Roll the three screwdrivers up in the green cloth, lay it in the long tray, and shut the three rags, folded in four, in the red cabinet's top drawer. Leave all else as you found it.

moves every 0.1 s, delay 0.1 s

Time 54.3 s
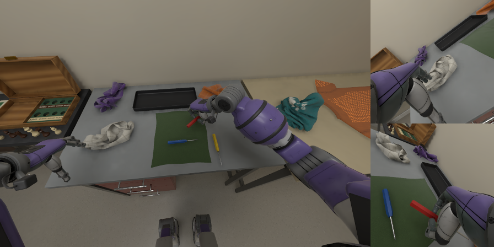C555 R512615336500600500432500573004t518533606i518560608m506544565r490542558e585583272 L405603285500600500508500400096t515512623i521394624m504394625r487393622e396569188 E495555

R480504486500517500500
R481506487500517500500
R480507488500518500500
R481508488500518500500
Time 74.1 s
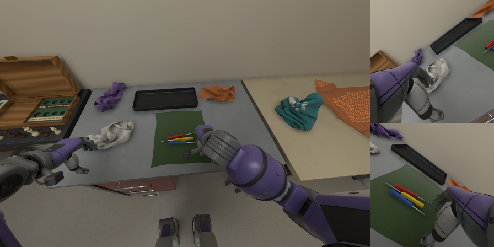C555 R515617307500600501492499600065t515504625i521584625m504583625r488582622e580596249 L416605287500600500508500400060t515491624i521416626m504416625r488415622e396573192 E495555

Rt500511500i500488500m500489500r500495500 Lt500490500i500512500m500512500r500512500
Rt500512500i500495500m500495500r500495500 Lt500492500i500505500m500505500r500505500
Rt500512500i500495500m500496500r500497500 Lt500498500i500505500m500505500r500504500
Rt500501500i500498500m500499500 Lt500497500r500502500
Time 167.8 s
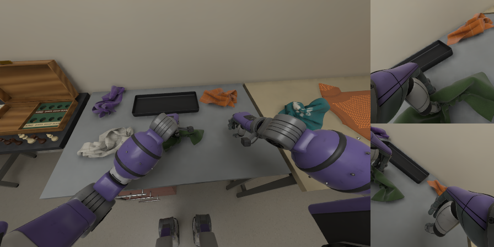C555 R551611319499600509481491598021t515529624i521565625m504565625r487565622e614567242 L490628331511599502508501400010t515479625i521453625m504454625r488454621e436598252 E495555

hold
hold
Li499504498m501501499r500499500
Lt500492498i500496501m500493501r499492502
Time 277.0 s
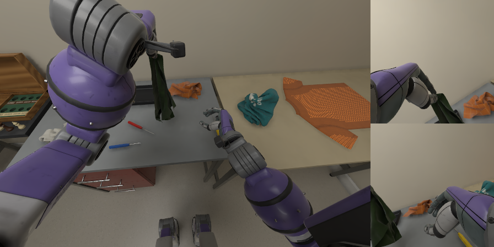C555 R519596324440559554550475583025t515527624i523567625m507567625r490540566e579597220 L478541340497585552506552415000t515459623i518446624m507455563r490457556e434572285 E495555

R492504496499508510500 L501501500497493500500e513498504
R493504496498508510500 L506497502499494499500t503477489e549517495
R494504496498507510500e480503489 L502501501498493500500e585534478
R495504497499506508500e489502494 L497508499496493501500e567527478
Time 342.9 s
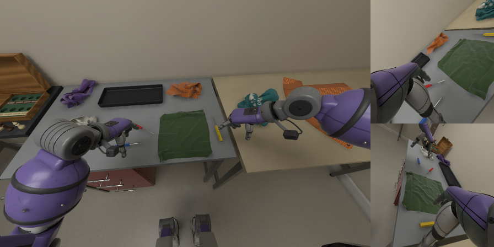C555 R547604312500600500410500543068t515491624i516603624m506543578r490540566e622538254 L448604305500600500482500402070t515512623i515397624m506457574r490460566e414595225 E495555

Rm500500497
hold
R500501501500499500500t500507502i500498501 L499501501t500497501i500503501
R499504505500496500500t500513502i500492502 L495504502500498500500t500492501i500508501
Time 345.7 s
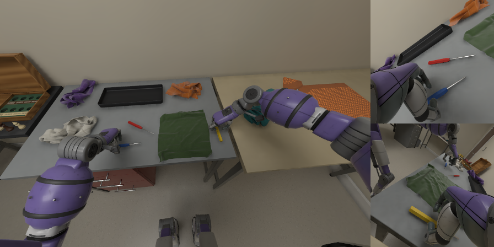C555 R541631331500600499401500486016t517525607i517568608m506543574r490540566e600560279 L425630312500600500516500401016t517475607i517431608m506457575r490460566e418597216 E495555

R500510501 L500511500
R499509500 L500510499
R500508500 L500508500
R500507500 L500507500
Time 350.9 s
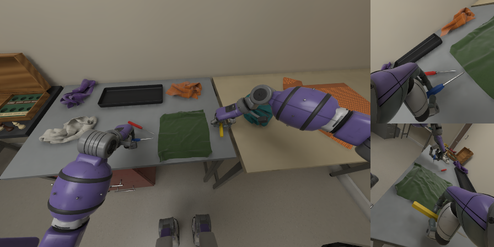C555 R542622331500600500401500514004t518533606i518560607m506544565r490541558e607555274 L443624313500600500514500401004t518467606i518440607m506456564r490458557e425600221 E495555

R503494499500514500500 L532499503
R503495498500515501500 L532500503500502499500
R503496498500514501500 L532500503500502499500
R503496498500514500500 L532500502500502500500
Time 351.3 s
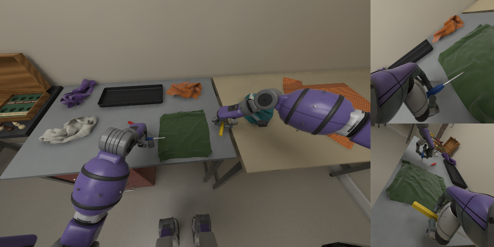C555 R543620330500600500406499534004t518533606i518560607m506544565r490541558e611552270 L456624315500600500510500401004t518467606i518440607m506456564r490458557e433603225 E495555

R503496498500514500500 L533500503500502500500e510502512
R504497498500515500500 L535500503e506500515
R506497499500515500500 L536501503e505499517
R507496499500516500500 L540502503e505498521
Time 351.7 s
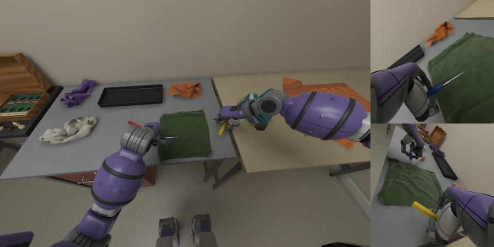C555 R544619330500600500416500553004t518533606i518560607m506544565r490541558e614550267 L471624316500600500508500400004t518467606i518440607m506456564r490458557e438604230 E495555

R508496498500516500500 L539504503e503497524
R507497498500515500500 L536504503e502497524
R506497499500515500500 L529504502e502496521
R505498499500515500500 L523505502e501496517
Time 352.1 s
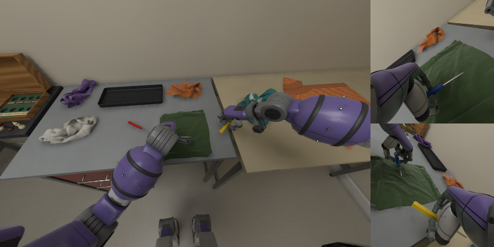C555 R548617329500600500430500571004t518533606i518560607m506544565r490541558e616548263 L487626317500600500508500400004t518467606i518440607m506456564r490458557e440603239 E495555

R503499499500514500500 L514506501e501498509
R502500498500514500500 L507507500
R501500498500513500500 L502508500
R500499499500513500500 L501510500
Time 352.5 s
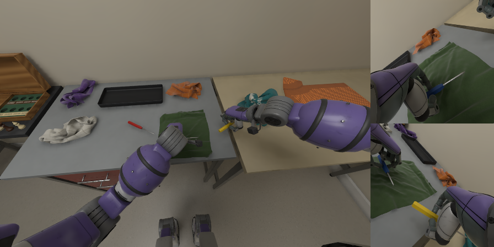C555 R549617328500600500446500584004t518533606i518560607m506544565r490541558e617548261 L492628317500600500508500400004t518467606i518440607m506456564r490458557e440602243 E495555

R499500499500512500500 L501512500
R500500499500512500500 L501513500
R500500499500510500500 L501511500
R500500499500507499500 L500508500
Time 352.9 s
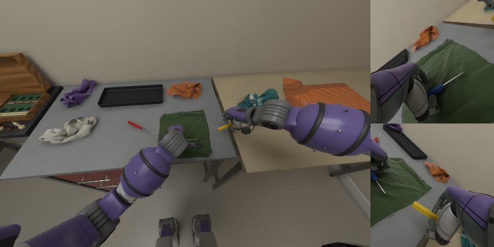C555 R549617328500600500462500592004t518533606i518560607m506544565r490541558e617550260 L492633317500600500508500400004t518467606i518441607m506456564r490458557e441602242 E495555

R500500500500504499500 L500504500
Ri501495498m500501500r500501499
R500500500
Lt500497499
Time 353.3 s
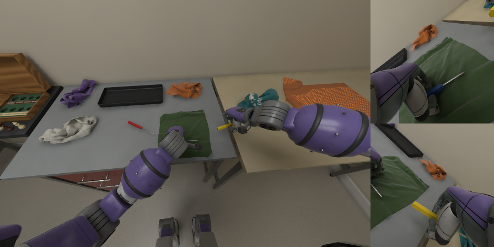C555 R549617328500600500467500594004t518533606i518560607m506544565r490542557e616551261 L492635317500600500508500400004t518467606i518441607m506456564r490458557e441602241 E495555

hold
hold
Lt500498499i500503499m500500501r500500501
Lt500501499i500498500m500501504r500501504
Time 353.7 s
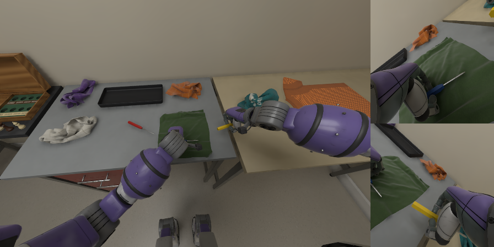C555 R549617328500600500467500594004t518533606i518560607m506544565r490542557e616551261 L492635317500600500508500400004t518468607i518441607m506456564r490458557e441602241 E495555

Lt500505499i499493500m500502508r500503507
Lt500506500i499492501m500501508r500502507
Lm500499506r500501505
Li500497500
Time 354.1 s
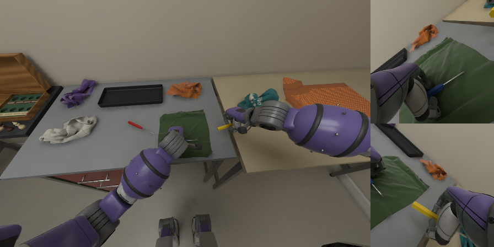C555 R549617328500600500467500594004t518533606i518560607m506544565r490542557e616551261 L492635317500600500508500400012t518473606i517434608m506457573r490460564e440602241 E495555

hold
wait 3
L500495500
L499489500
L499484500e495497509
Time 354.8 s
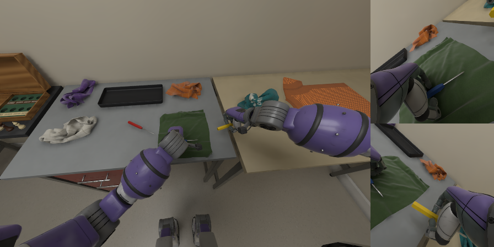C555 R549617328500600500467500594004t518533606i518560607m506544565r490542557e616551261 L492634317500600500508500400015t518474607i517432608m506456574r490460566e441602241 E495555

L498484500e493496511
L496484501500502500500
L493485502500504500500
L483485506500507501500
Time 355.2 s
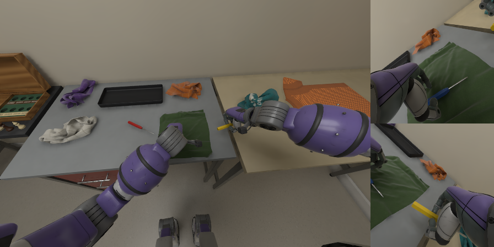C555 R549617328500600500467500594004t518533606i518560607m506544565r490542557e616551261 L491628317501600500507500400015t518474607i517432608m506456574r490460566e438601245 E495555

L473487510500509500500
L463488515500510500500
L456490517500510500500
L454492519500510500500
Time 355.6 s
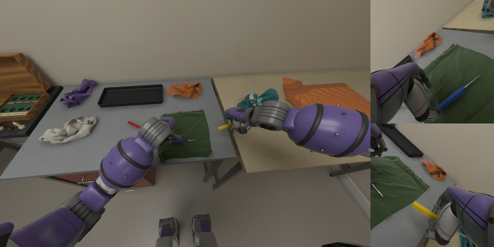C555 R549617328500600500467500594004t518533606i518560607m506544565r490542557e616551261 L481622321500600500495500400015t518474607i517432608m506456574r490460566e428598247 E495555

L455494519500510500500
L458497517499510500500
L460499516500511500500
L461501516500511500500
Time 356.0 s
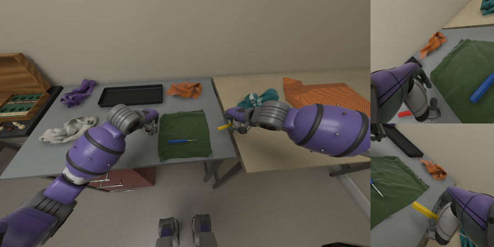C555 R549617328500600500467500594004t518533606i518560607m506544565r490542557e616551261 L462619329500600500480500402015t518474607i517432608m506456574r490460566e413590248 E495555

L462502516500511499500
L462503516500512499500
L463505516500511500500
L470504513500509500500
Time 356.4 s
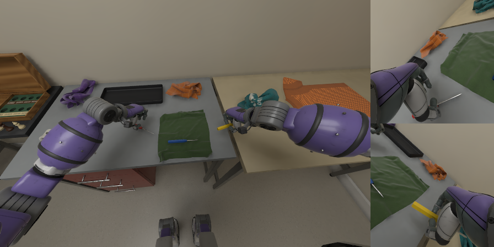C555 R549617328500600500467500594004t518533606i518560607m506544565r490542557e616551261 L446620336500600500463500407015t518474607i517432608m506456574r490460566e403583249 E495555

Rt499501500 L478504510500506500500
L488503505501503500500
hold
Rt500503498i501495498
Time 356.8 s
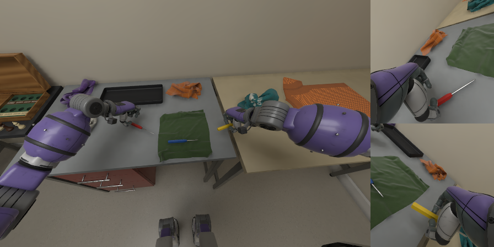C555 R549617328500600500467500594005t517532607i518559607m506544565r490542557e616551261 L436621341500600500454500411015t518474607i517432608m506456574r490460566e400579250 E495555

Rt500504498
R498500500
R492500499500501501500 L501501500
R484501498500502501500 L501502500
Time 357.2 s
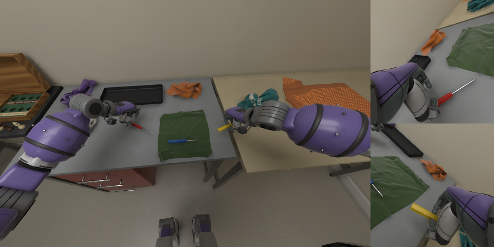C555 R549617328500600500467500594004t517532607i519558607m506544565r490542557e616551261 L436622341500600500454500411015t518474607i517432608m506456574r490460566e399579250 E495555

R476502497500504500500 L501503499
R470502497500505499500 L501504499
R468502496500505500500e480519518 L501504499
R468503496500505500500 L501504499
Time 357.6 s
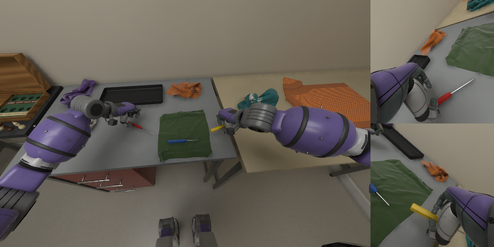C555 R539617327500600500472500596004t517532607i519558607m506544565r490542557e611558265 L436623340500600500454500411015t518474607i517432608m506456574r490460566e400579250 E495555

R468503497500505500500 L501505500
R468504496500505500500 L501506500
R468504496500505500500 L501505499
R469505496500505500500 L500505499
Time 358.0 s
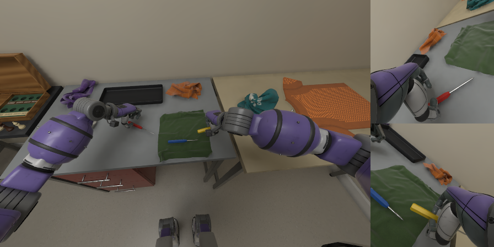C555 R525619325500600500479500598004t517532607i519558607m506544565r490542557e601567272 L437625340500600500454500411015t518474607i517432608m506456574r490460566e400580249 E495555

R468505497500505500500 L500505500
R467506497500504500500e468517514 L500506500
R464507496500504499500t501504498i500497499e465516514 L500506500500499500500
R462507496500504500500e461517511 L500507500
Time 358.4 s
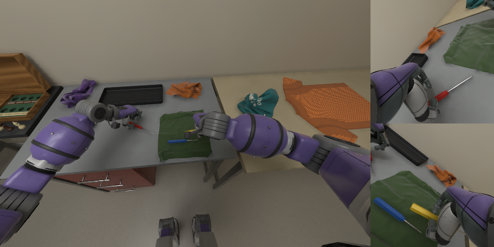C555 R512621324500600500486500599004t517532607i519558607m506544565r490542557e589575278 L437627340500600500454500411015t518474607i517432608m506456574r490460566e401581249 E495555

R462508496500504500500e461516508 L500507500
R467509496500504500500e465513505 L500508500
R476509497501504500500e474510503 L500507500
R486509498500504500500 L500508500
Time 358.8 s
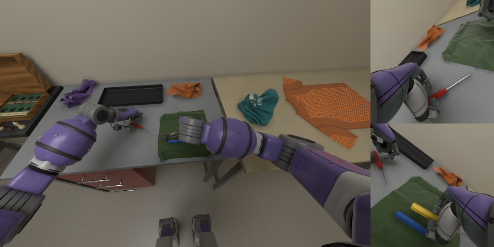C555 R497624322500600500492500600004t517532607i518558607m506544565r490542557e573582281 L437630340500600500455500411015t518474607i517432608m506456574r490460566e402582249 E495555

R493509499500502500500 L500508500
R498509500 L500507500
R499509500 L500508500
R500509500 L500508500
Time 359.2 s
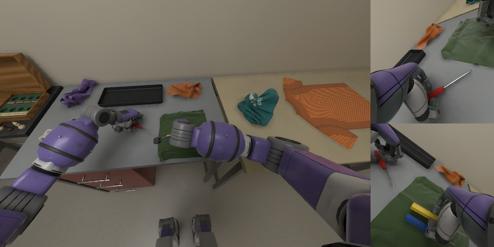C555 R493628322500600500495500600004t517532607i518558607m506544565r490542557e568584281 L437633340500600500455500411015t518474607i517432608m506456574r490460566e403583248 E495555

R500507500 L500507500
R500505500 L500505500
hold
R500501500
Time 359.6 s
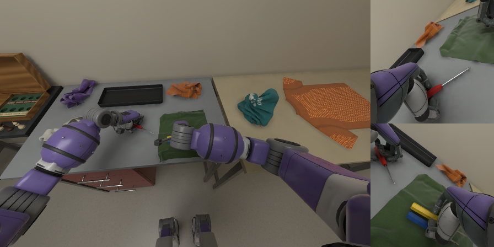C555 R492631322500600500495500600004t517532607i518558607m506544565r490542557e568585280 L437636340500600500455500411015t518474606i518432607m506456574r490460566e403583248 E495555

Lt499501500i499500501
hold
Ri501498500 Lt500497500i500502501
Rt500501499i500499500 Lt500495500i500504501
Rt500499500i500500499
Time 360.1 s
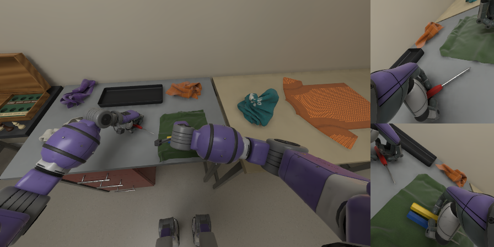C555 R492631322500600500495500600004t517533607i519558608m506544565r490542557e568585280 L437636340500600501455501411013t517473606i517433607m506456574r490460566e403583248 E495555

Rt500498500i500501499 Li500505500
Rt500497501i500502500 Lt500498500i500505500
Rt500497501i499503500
Rt500495500i499506500m500500502r500499502 Lt500498501i500504501
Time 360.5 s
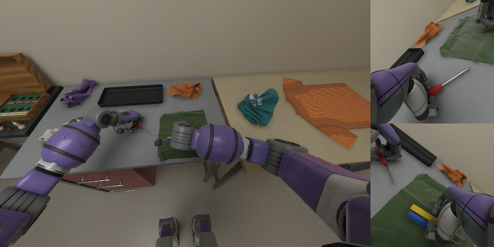C555 R492631322500600500495500600008t517530608i518560607m506544565r490542557e568585280 L437636340500600501455501411006t517469606i518439607m506456574r490460566e403583248 E495555

Ri499506500m500499505r500499505 Lt500501500i500501500
Rt500498498m500500506r500498506 Lt501498499i501502499m500500497r500499498
Rt500500499m500500506r500499505 Lt501498498r500500497
Ri500501500m500500504r500499504 L500502499t501496499i501503499m500500497r500500497
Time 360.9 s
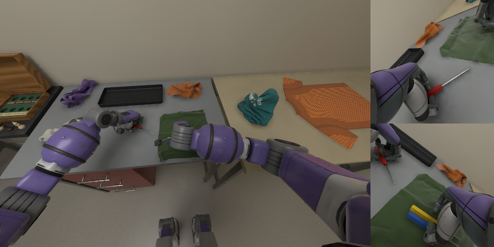C555 R492631322500600500495500600015t517526607i517567607m506544570r490541562e568585280 L437636340500600501455501411005t517469606i519440607m506456573r490460565e403583248 E495555

Rm500500503 Lt500497499i500504499m500500497r500500497
Lm500500497r500500497
Rm500500501r500500501 Lm500500497r500500497
Lm500500497r500499497
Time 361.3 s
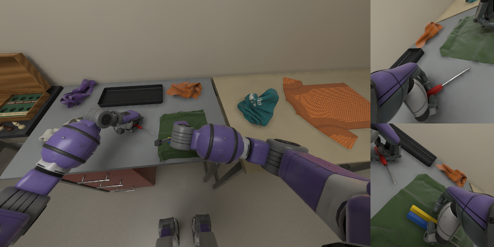C555 R492631322500600500495500600015t517526607i517567607m506544574r490540565e568585280 L437636340500600501455501411004t518467606i518440607m506456569r490460561e403583248 E495555

hold
R500499500 L500499499m500500497
R500497500 L500497499r500499499
R500494500 L499494500
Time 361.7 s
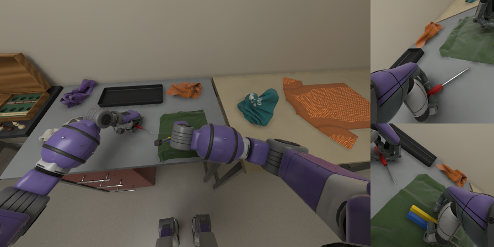C555 R492631322500600500495500600015t517526607i517567607m506544574r490540566e568585280 L437636340500600500455500411004t518467606i518440607m506456565r490459558e403583248 E495555

R500493500 L499491501
R500491500 L500490500
R500491500 L500491500
R500490500 L500491500
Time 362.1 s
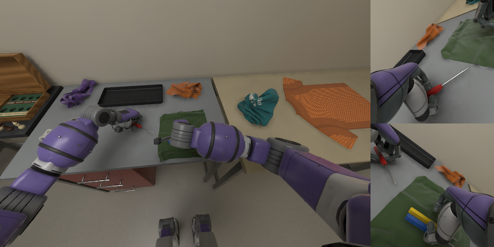C555 R493628322500600500495500600015t517526607i517567607m506544574r490540566e568584281 L437632340500600500455500411004t518467606i518440607m506456565r490458558e402582248 E495555

R500490500 L500492500
R504488500 L501492500499498500500
R509487499500499500500 L501491499500495500500
R519484497e520490501 L503491498500493500500
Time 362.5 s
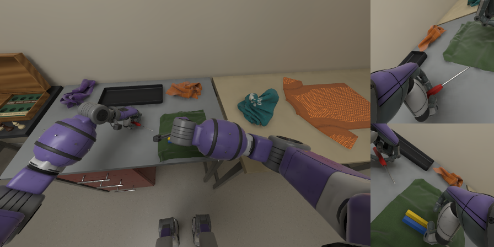C555 R494623322500600500495500600015t517526607i517567607m506544574r490540566e569583282 L437629340500600500457500410004t518467606i518440607m506456565r490458558e402582249 E495555

R530483495500499500500e530487498 L504492496500492500500
R537483493500499500500e537486493 L506493495500492500500e500501497
R540486492499498500500 L507494494500492500500e500501497
R538491491 L507494494500490500500
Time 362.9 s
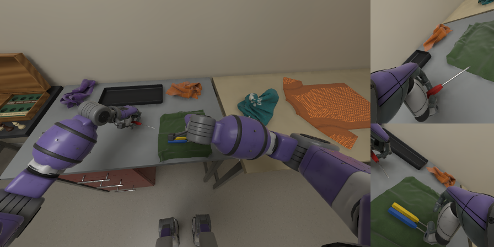C555 R506616319500600501493499600015t517526607i517567607m506544574r490540566e580578280 L439625338500600500468500405004t518467606i518440607m506456565r490458558e402582247 E495555

R535496491 L507496492500489500500
R534498490 L508497490500487500500
R533499489 L508497488500485500500
R532500487 L509498485499484500500
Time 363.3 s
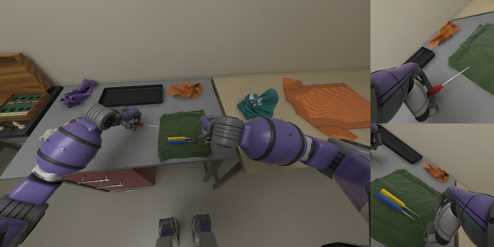C555 R522614315500600500492500600015t517526607i517567607m506544574r490540566e596572273 L442624334500600500485500401004t518467606i518440607m506456565r490458558e403585245 E495555

R531501486 L510499483499485501500
R526500489 L508499486500488501500
R519500492 L506500490500491500500
R510501495 L503500494
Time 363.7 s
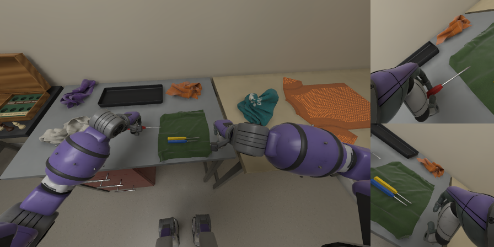C555 R534614310500600500492500600015t517526607i517567607m506544574r490540566e608565264 L445623328500600500505500400004t518467606i518440607m506456565r490458558e408590241 E495555

hold
R500500500
hold
L501500500
L508500500
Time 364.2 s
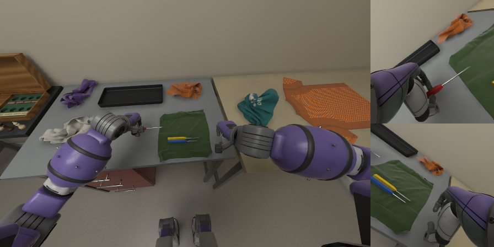C555 R535614309500600500492500600015t517526607i517567607m506544574r490540566e610563262 L446623327500600500508500400004t518467606i518440607m506456565r490458558e409590240 E495555

L516500500
L523500499
L528500498
L530500498500501500500
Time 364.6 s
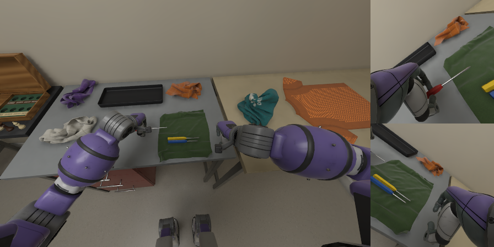C555 R535614309500600500492500600015t517526607i517567607m506544574r490540566e610563262 L453623327500600500508500400004t518467606i518440607m506456565r490458558e413592242 E495555

L530500499
L530501499500501500500
L530501499
L529501499500501500500
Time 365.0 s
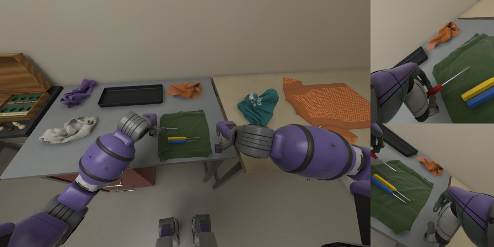C555 R535614309500600500492500600015t517526607i517567607m506544574r490540566e610563262 L466623326500600500506500400004t518467606i518440607m506456565r490458558e421596245 E495555

L529501499500501500500
L529502499500501500500
L529502500
L530503500500501500500e519502509
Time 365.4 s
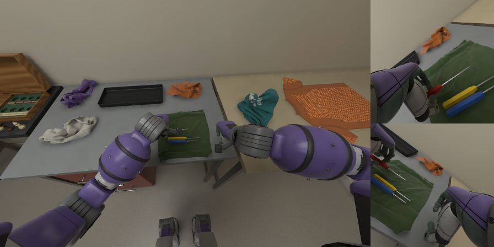C555 R535614309500600500492500600015t517526607i517567607m506544574r490540566e610563262 L478624326500600500505500400004t518467606i518440607m506456565r490458558e430598248 E495555

L530504500
L525506500500501500500
L520508500
L511509499
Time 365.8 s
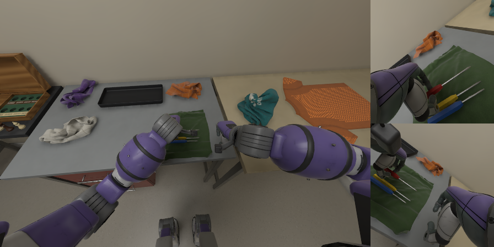C555 R535614309500600500492500600015t517526607i517567607m506544574r490540566e610563262 L490626326500600500504500400004t518467606i518440607m506456565r490458558e438599251 E495555

L504510499
L501509500
L500508500
L500506500
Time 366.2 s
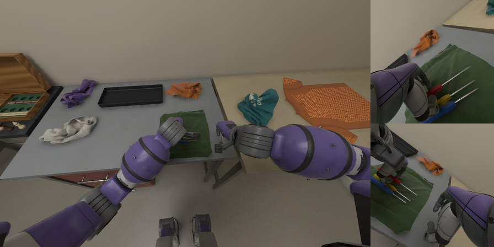C555 R535614309500600500492500600015t517526607i517567607m506544574r490540566e610563262 L492630326500600500504500400004t518467606i518440607m506456565r490458558e440600250 E495555

L500505500
hold
hold
hold
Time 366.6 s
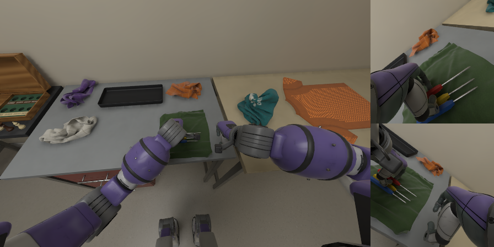C555 R535614309500600500492500600015t517526607i517567607m506544574r490540566e610563262 L492632326500600500504500400004t518467606i518440607m506456565r490458558e440600249 E495555

Lt500499499i501502499
Lt499500500i500501500
Lt500501500i500499500
Lt500502500i499498500
Lt500503500i499498500
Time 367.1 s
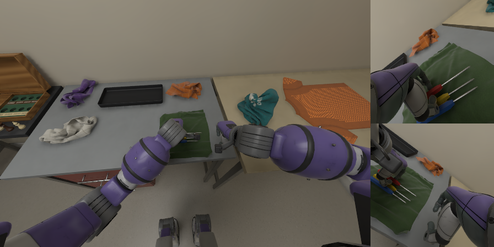C555 R535614309500600500492500600015t517526607i517567607m506544574r490540566e610563262 L492631326500600500504500400006t517468607i518439608m506456565r490458558e440600249 E495555

Lt500505501i499495500m500500502r500501502
Lt500504500i499495500m500501505r500501505
Lm500500506r500501505
Li500498500m500500506r500501505
